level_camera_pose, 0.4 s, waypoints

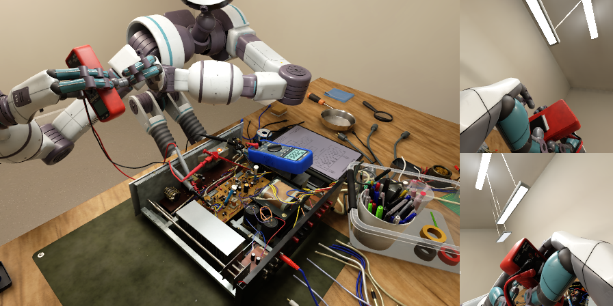R -292 302 639, 71 21 67, 63 -60 -49, 73, tips 22 12 153, 29 105 154, 6 105 154. L -256 305 685, -59 -2 -81, -66 59 47, 31, tips 24 -23 135, 24 -93 137, 8 -54 93. Camera 667, 3 60 80, 100 -5 0
R427576410571521567563440451073t500500500i500500500m500500500 L436576421441498419434559547031t500500500i500500500m500500500

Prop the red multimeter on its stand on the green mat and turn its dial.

R427575410571521567563440451058t503531495i500482498m500489498 L430576412441499419434559547031t500500501
